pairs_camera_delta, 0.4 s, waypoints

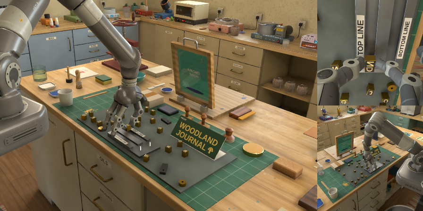R -129 77 1331, -6 92 39, -75 21 -63, 15, tips 0 -20 176, 30 95 176, 0 18 178, -30 96 176. Base. Camera 693, 2 -91 -42

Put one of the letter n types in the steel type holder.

position x=-1 y=+5 z=+4 grip=-15 thumb thumb_x=+0 thumb_y=+13 thumb_z=-5 index index_x=+0 index_y=+1 index_z=+0 middle middle_x=+0 middle_y=-22 middle_z=-9 ring ring_x=+0 ring_y=+0 ring_z=+0 | base forward=+0 left=+0 turn_left=+0.0
